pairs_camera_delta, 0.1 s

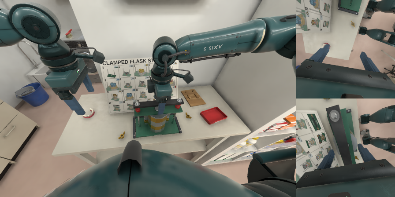R 43 21 420, 0 70 72, 11 71 -69, 75. L -212 1 346, -1 70 71, 11 71 -69, 97. Base. Head -7 46. Camera 501, 0 -70 -72

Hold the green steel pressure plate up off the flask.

R: position x=+1 y=+19 z=+20 rotation rx=+0.1 ry=-0.2 rz=+0.1 | L: position x=+0 y=+0 z=+0 rotation rx=+0.0 ry=+0.0 rz=+0.0 | base forward=+0 left=+0 turn_left=+0.0 | head pan=+0.1 tilt=+0.0
